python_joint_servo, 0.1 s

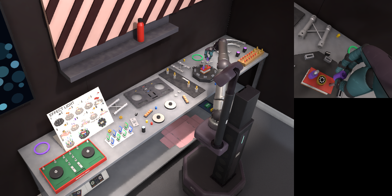R joints 48 40 -4 52 31 63 -52, 549 -438 184, 0 0 -100, 99 -11 0, 8, tips 15 33 124, 24 57 125, 6 57 125, -10 43 55, -22 42 51. Torso joints 444. Base. Camera -693 1327 1588, 57 -48 -67, -65 -76 -1
arm.servo_j([0.836, 0.706, -0.067, 0.906, 0.545, 1.092, -0.916])
arm.gripper.move(0.008)
arm.move_thumb(0.015, 0.033, 0.124)
arm.move_index(0.024, 0.057, 0.125)
arm.move_middle(0.006, 0.057, 0.125)
arm.move_ring(-0.010, 0.043, 0.055)
arm.move_little(-0.022, 0.042, 0.051)
torso.move(0.444)
base.move(0.000, 0.000, 0.000)

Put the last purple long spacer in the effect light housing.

arm.servo_j([0.857, 0.753, -0.072, 0.875, 0.551, 1.068, -0.914])
arm.gripper.move(0.000)
arm.move_thumb(0.017, 0.045, 0.120)
arm.move_index(0.023, 0.051, 0.123)
arm.move_middle(0.006, 0.051, 0.122)
